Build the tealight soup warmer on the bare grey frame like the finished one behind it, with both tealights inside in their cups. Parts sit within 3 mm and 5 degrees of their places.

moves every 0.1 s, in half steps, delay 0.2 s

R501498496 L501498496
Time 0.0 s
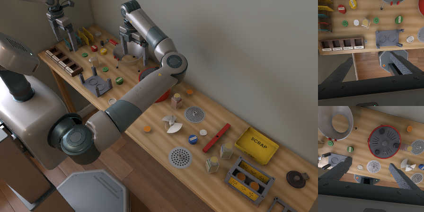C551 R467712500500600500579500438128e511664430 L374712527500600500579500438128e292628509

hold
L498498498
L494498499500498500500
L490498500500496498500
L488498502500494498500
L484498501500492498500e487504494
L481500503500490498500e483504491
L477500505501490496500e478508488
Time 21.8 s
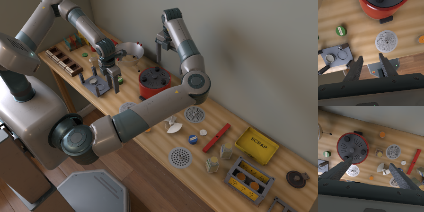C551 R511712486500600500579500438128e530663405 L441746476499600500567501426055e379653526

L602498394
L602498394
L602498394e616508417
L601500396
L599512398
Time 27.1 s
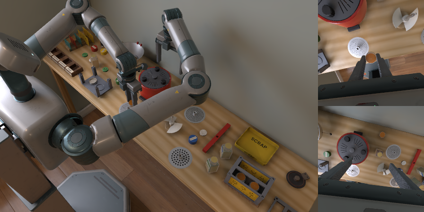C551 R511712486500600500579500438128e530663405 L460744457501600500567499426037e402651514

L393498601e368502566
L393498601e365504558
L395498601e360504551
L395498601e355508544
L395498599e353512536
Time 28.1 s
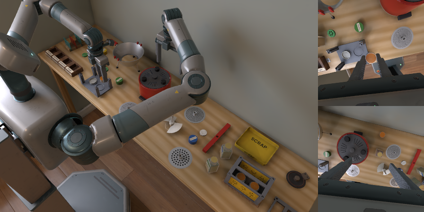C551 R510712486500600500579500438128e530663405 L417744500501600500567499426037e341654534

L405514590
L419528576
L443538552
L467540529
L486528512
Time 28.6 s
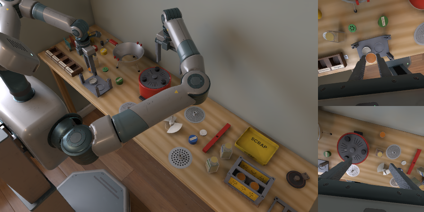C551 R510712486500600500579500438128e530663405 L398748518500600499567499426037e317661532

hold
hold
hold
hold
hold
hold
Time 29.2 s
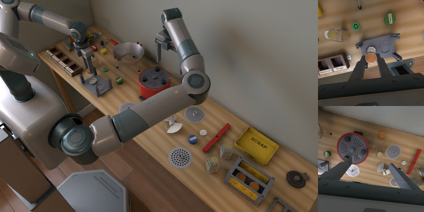C551 R510712486500600500579500438128e530663405 L396752520500600500567500426037e315663532

L503498494
hold
L503498494
hold
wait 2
L498518498
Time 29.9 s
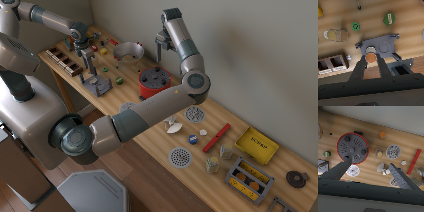C551 R510712486500600500579500438128e530663405 L397752519500600500567500426037e315663532

L498540498
L498564498e513528508
L498574498e517532509
L500566498
L499552496
L501534496
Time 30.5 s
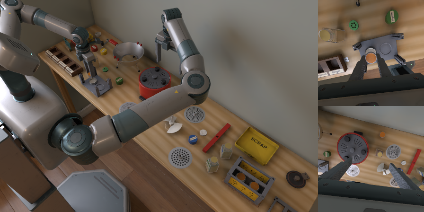C551 R510712486500600500579500438128e530663405 L397762519500600500567500426037e318668533

L499526496
L500518498
L500516498
L500510498
hold
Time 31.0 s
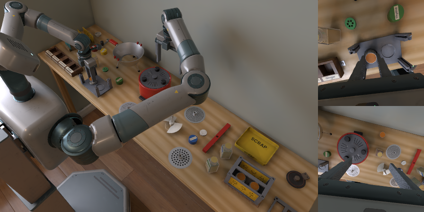C551 R510712486500600500579500438128e530663405 L397769519500600500567500426037e319672534

hold
hold
L498498498500500500510
hold
hold
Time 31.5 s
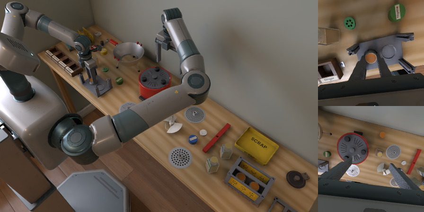C551 R510712486500600500579500438128e530663405 L397770519500600500567500426037e319672534

hold
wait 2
L500476498
L500450498
L500410498e489454492
L501382496e483442489
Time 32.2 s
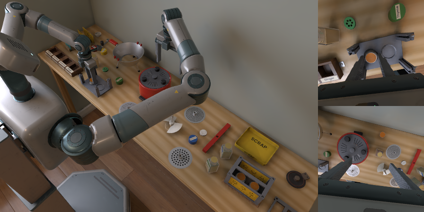C551 R510712486500600500579500438128e530663405 L397769519500600500567500426047e318671534

L500370498e482438487
L499376496e484446487
L498404498e489458490
L500432498e497470493
L500462498500500500500
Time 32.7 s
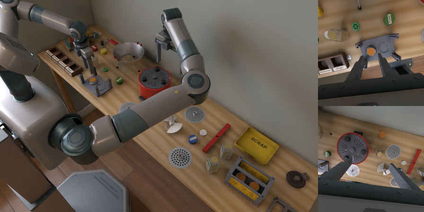C551 R510712486500600500579500438128e530663405 L397746519501600500567500426047e314659531

L500480498
hold
hold
hold
B500501499
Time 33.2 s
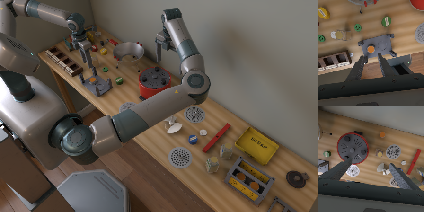C551 R510712486500600500579500438128e530663405 L397739519501600500567500426047e313657530

B501505491
B504513475
B507522458
B510529445
B512533437
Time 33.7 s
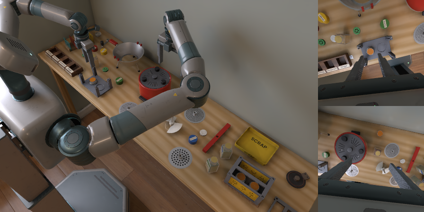C551 R515711480500600500574500433128e528663399 L404739521501600500562500421047e321657539

B512534435
B511532437
B510528445
B507521458
B504513475
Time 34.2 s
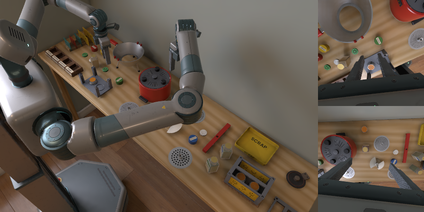C551 R525712464500600500557500418128e520663380 L426739529500600500542500409047e350657563

hold
hold
hold
hold
hold
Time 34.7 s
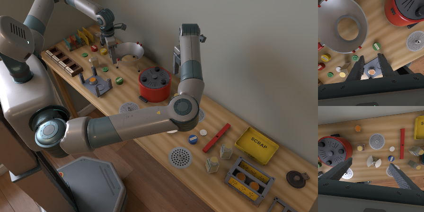C551 R527711459500600500553500415128e518663377 L431739529500600500538500408047e356657567

hold
hold
hold
hold
L491498517500500500516
L482498540500498500500
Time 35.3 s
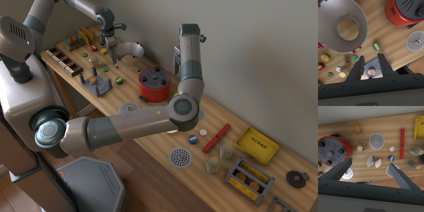C551 R527712460500600500553500415128e518663377 L431739529500600500538500408047e356657567

L466498574500496500500
L454498600500496500500
L447498617500496500500e415524501
L444498625502494500500
L444498625502494500500
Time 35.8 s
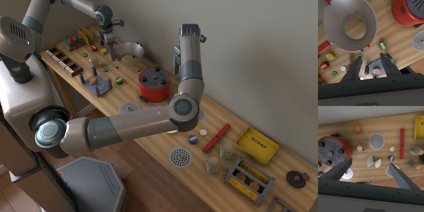C551 R527712460500600500553500415128e518663377 L426739541501600499540499408063e343662568

L444498625502494500500
L444498625
L444498625502496500500
L444498625502494500500e464514494
L444498625502494500500e474510496
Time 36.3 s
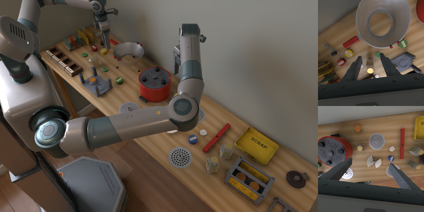C551 R527712460500600500553500415128e518663377 L414739568501600499543499410063e328667567

L446498625502494500500e482508497
L446500625502494500500e492506499
L444504627504494501500e498506500
L444508627504494501500e506502501
L444512625
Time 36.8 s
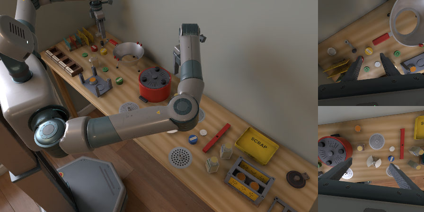C551 R527712460500600500553500415128e518663377 L403740594501600499547498412063e322669566

L446514625502496500500
L446516623502494500500
L448520623
L451536618504494501500
L455554606504494503500
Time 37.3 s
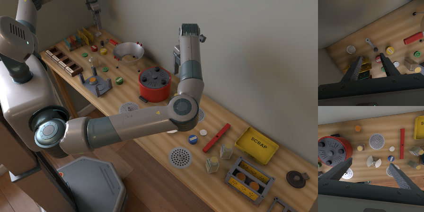C551 R527712460500600500553500415128e518663377 L392743621501600498550498413063e326671567

L465572580e571526513
L477582555504496501500e559528509
L489574529e543532509
L496556512504498501500e530524505
L500532502
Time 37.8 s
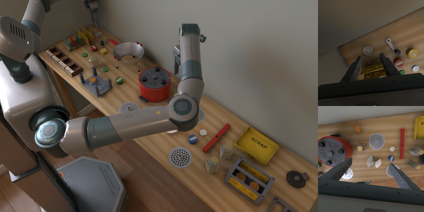C551 R527712460500600500553500415128e518663377 L384757640500600499553499415063e338675569

hold
hold
hold
hold
hold
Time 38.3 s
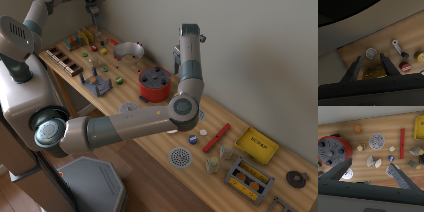C551 R527712460500600500553500415128e518663377 L384763641500600500553500415063e339677569

hold
hold
L499494494
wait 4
L500514498
L500532498
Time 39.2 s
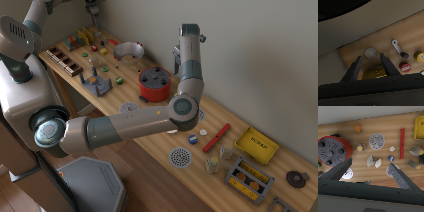C551 R527712460500600500553500415128e518663377 L383762640500600500553500415063e338677569

L498548498
L498554498
L499548496500500498500
L501538496
L499526496
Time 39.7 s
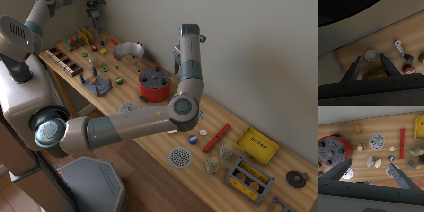C551 R527712460500600500553500415128e518663377 L384771641500600500553500415063e341681570

L501518496
hold
hold
hold
L499498496500500500480
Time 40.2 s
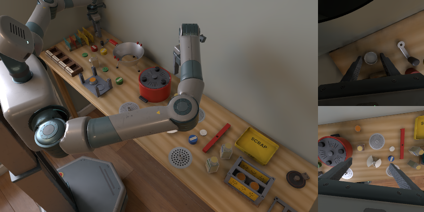C551 R527712460500600500553500415128e518663377 L384776641501600500553500415063e341683570

hold
hold
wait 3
L498476498500500500496
L498452498
L498414498
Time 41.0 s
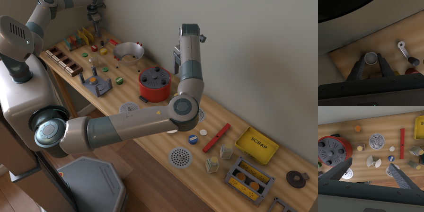C551 R527712460500600500553500415128e518663377 L384776641500600500553500415045e341683570

L499386494e490454500
L502368486e486446500
L508366475e481442495
L523384445e465454492
L536410414e455468491
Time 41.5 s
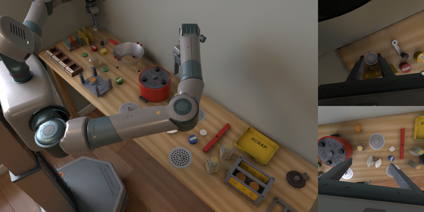C551 R527712460500600500553500415128e518663377 L384757640501600500553500415045e336674569

L546440388e451482490
L552458375e459490492
L555472369e471494493
L556476365e481494495
L558480365
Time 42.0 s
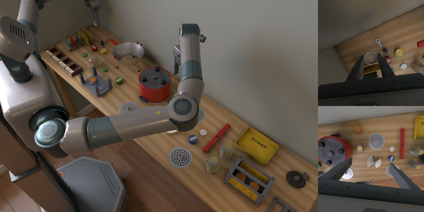C551 R527712460500600500553500415128e518663377 L392741622500600501553501415045e325669566

L558484363
L558488363
L558492363
L558494363e530482505
L560496364
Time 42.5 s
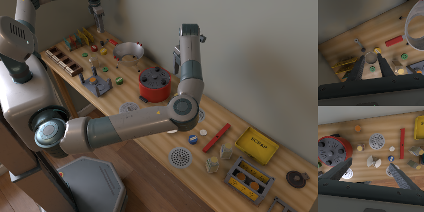C551 R527712460500600500553500415128e518663377 L404738595500600501553501415045e323668566

L558498363
L558500363
L558500363
L560500364e582472507
L560500364e592468504
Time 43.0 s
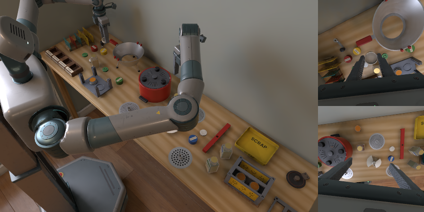C551 R527712460500600500553500415128e518663377 L416738568500600501553501415045e332664567

L558500363e597466501
L558500363e604468498
L558500363
L556504365
L556508365498500500500
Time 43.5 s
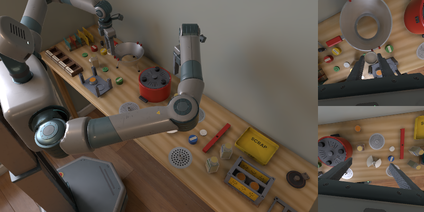C551 R527712460500600500553500415128e518663377 L428738540500600501553501415045e351657567

L555514367e634478474
L555520369
L553522379498500500500
L548524390
L536520413
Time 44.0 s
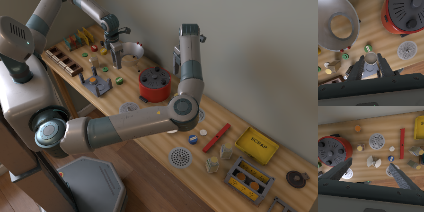C551 R527712460500600500553500415128e518663377 L440741513500600501553501416045e378653563

L524514437
L512508463
hold
hold
L498498498
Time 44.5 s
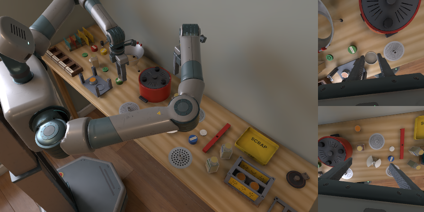C551 R527712459500600500553500415128e518663377 L447744498500600500553500415045e391654558

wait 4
L498500500
hold
hold
B499500504
L498498500 B498500516
B495499533
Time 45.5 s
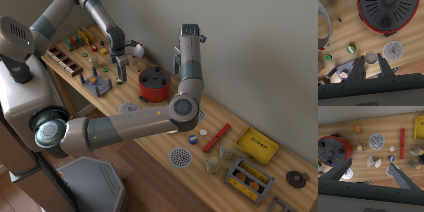C551 R527712460500600500554500416128e518663377 L446745498500600500554500416045e390654558

B493499549
B491499560
B490499565
B490498565
B491498561
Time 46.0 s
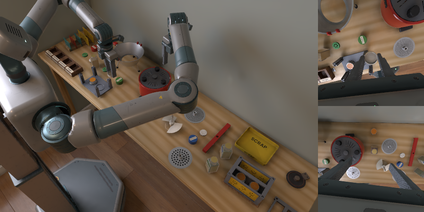C551 R511712486500600500568500427128e517663403 L425745509500600500568500427045e359654557

B492499551
B494499537
B497500520
hold
hold
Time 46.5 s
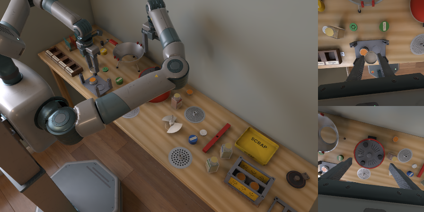C551 R492711505500600500579499439128e513663425 L403745514501600500579499439045e331654551

hold
hold
hold
L498498498
hold
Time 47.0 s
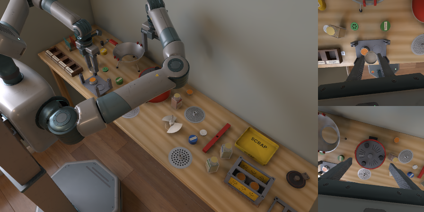C551 R493712505500600500579500439128e513663425 L404745515500600500579500439045e331654551

hold
L508500487
L516504474
L526520464
L529536460
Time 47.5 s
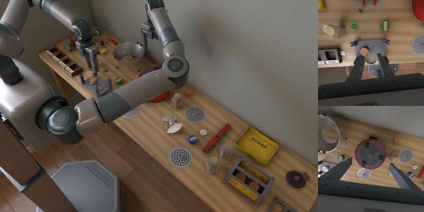C551 R492712506500600500579500439128e513663425 L405745513500600500579500439045e333654551

L523542469
L513536482
L503522492
hold
hold
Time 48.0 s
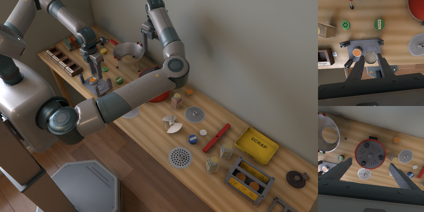C551 R493712505500600500579500439128e513663425 L409752508500600500579500439045e341658551

hold
hold
L498524498502500500500
L498552498
L498580498e521550505
L500588500e524556504
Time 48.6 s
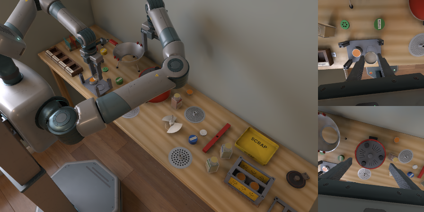C551 R493712505500600500579500439128e513663425 L409754508500600500579500439045e342660552

L498578498
L498558498
L498538498
L498524498
hold
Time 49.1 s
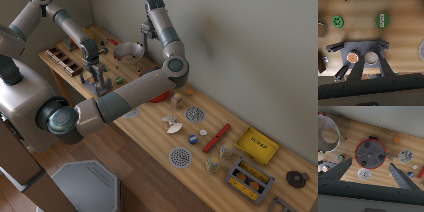C551 R493712506500600500579500439128e513663425 L409770508500600500579500439045e345670552

L500506498
hold
L498500498
hold
hold
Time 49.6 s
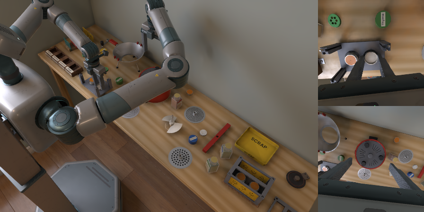C551 R493712505500600500579500439128e513663425 L409773508500600501579500439045e346671552

hold
L498498500500500500510
hold
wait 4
R517508495500500500460e503498492 L500476498
R540520492500502500460e506492485 L500452498
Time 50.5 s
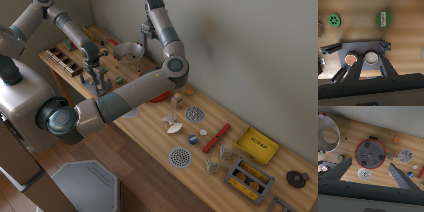C551 R493712505500600500579500439128e513663425 L409773508500600500579500439055e345671552

R575538489500504500460e512502476 L500414498
R599552487500504500466 L500388500
R618562484502504498500 L495378521
R624566483502504498500 L488386549e442432495
R624566483502504498500 L480414586
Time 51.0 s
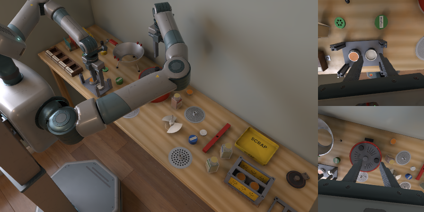C551 R505718504500600499578500438054e515665420 L409759508500600501579500439055e341661552

R624568485500504498500 L474442611
R622572485500504498500 L472468629
R614580485500506498500 L470480637
R589596488 L470484637
R560612491500504498500 L468484637e449510500
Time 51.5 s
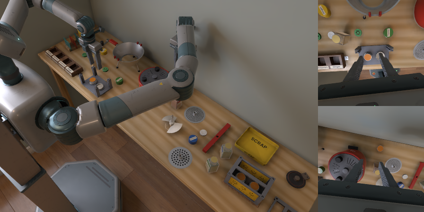C551 R531733501499600500576500435054e518673417 L405744528500600500579500439055e325656552

R531620495500504498500 L468484637e460508500
R513614496 L468486637e472508500
R502590498502504498500 L470486639e482512501
R500564498 L471486635e491516503
R500534498 L472492625e503516505
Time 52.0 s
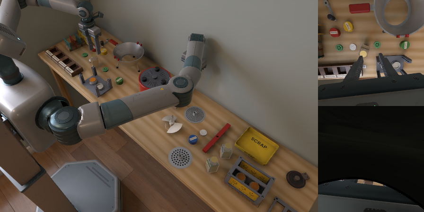C551 R541756500500600500574500433054e518685418 L399741557500600500579500439055e315658552

R498516498 L475500609e508514503
L482514578502500500500
L488522549
L497518522
L499510508
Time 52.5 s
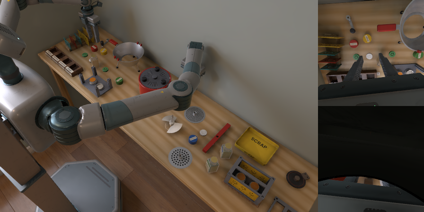C551 R541763500500600501574500432054e518687417 L394742580500600499579500439055e315661553

hold
hold
hold
R500520498
R500540500500500498500
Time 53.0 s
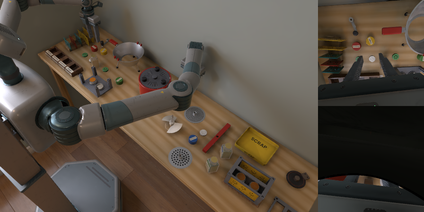C551 R541763500500600501574500432054e518687417 L394744582500600500579500439055e315662553

R500556500
R498554500
R498544500
R498530498
R498518498
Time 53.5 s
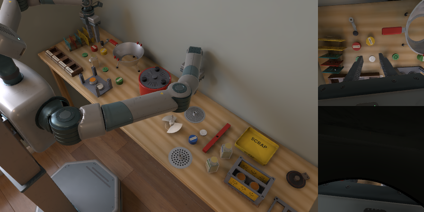C551 R541772501501600501574500432054e517692418 L394744582500600500579500439055e315662553

hold
hold
hold
R500496498500500500481
hold
hold
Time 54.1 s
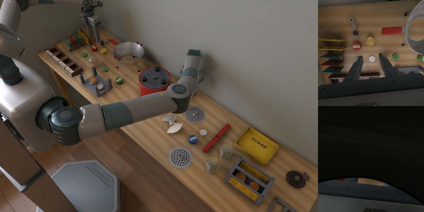C551 R541775501501600501574500432054e516694419 L394744582500600500579500439055e315662553

R498498498
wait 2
R498478498500500500496
R498454498
R498418498
R498392498
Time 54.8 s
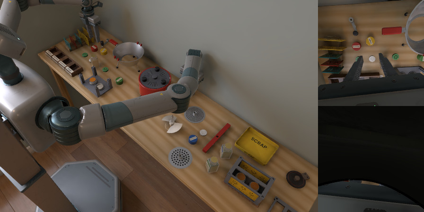C551 R542773501501600501574500432036e517692419 L394744582500600500579500439055e315662553

R494370497
R484364498
R462370500
R433386502
R402412503
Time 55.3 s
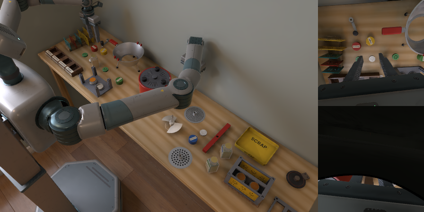C551 R540750501501600501574500432036e518680417 L394744582500600500579500439055e315662553

R380440503
R366466503
R362482505e491486517
R358492504
R357498506
